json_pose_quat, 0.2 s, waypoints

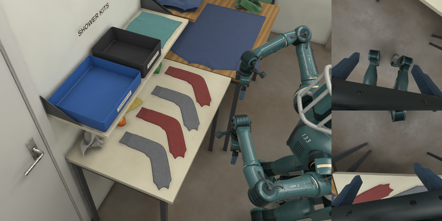R 380 -291 965, 0 0 -100, 0 100 0, 110. L 406 85 940, 0 0 -100, 0 -100 0, 110. Base. Camera 558 1012 2255, 11 -64 -76, -99 -16 -1
{"right": {"position": [0.380, -0.291, 0.965], "rotation": [0.002, 0.000, 1.000, 0.000], "gripper": 0.110}, "left": {"position": [0.406, 0.085, 0.940], "rotation": [0.000, 1.000, 0.000, 0.001], "gripper": 0.110}, "base": [0.000, 0.000, 0.000]}

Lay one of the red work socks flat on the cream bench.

{"right": {"position": [0.382, -0.292, 0.964], "rotation": [0.000, 0.000, 1.000, 0.000]}, "left": {"position": [0.408, 0.084, 0.940], "rotation": [0.000, 1.000, 0.000, 0.000]}, "base": [0.030, -0.009, -0.026]}
